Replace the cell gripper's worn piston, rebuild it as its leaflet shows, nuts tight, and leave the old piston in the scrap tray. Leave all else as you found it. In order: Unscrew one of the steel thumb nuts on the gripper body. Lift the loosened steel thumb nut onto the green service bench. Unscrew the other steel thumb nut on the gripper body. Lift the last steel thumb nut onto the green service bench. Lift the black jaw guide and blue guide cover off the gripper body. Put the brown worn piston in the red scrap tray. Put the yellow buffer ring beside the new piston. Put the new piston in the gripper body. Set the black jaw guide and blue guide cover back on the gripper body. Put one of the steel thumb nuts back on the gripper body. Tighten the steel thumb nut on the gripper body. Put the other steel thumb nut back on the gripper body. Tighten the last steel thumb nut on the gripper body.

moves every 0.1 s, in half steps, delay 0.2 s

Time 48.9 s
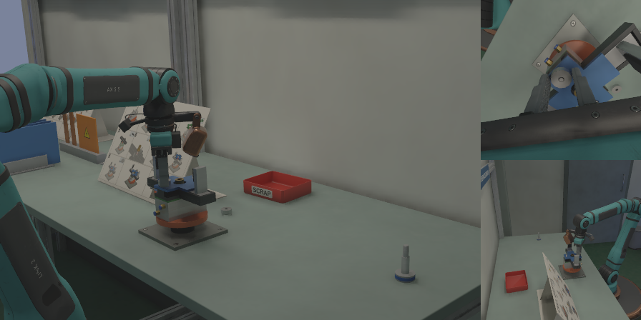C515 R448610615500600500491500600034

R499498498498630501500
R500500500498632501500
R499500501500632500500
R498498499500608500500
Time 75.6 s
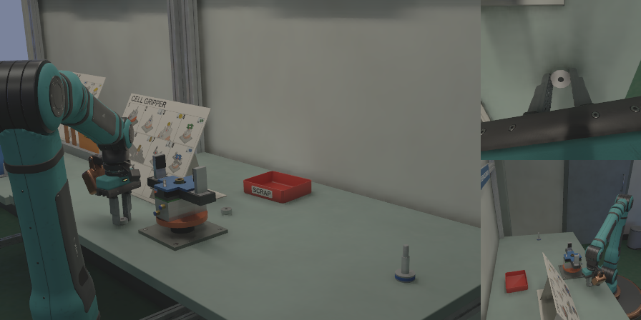C515 R415643642500600500440500420027

hold
hold
R499496498
R499480498
R499456498
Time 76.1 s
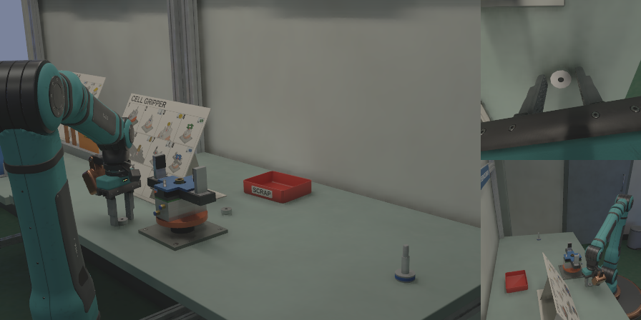C515 R415643642500600500440500420044

R502414499
R505378496
R511354494
R519348488500500500540
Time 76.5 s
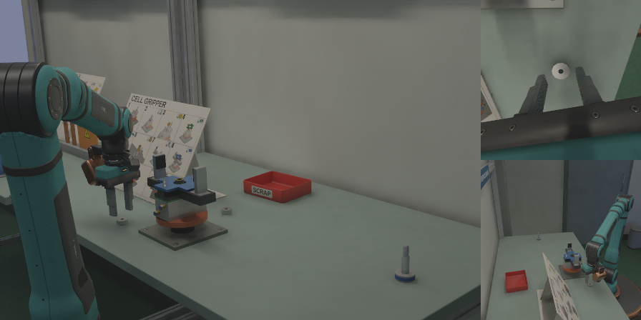C515 R415634642500600500440500420044

R532348483500500500540
R548354474499498498540
R572370463499494498529
R594394452499484498500
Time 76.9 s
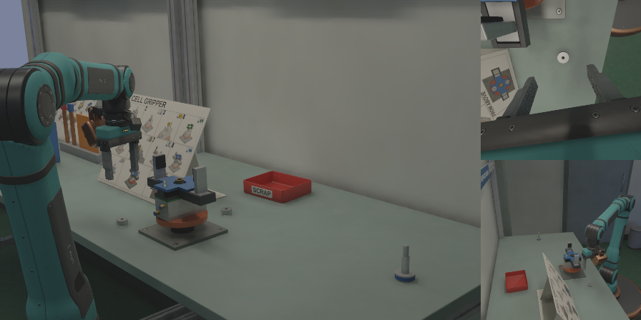C515 R419608640500600500440500420084

R615438443500462500500
R626482439499438498500
R625528440499424498500
R611562445499424498500
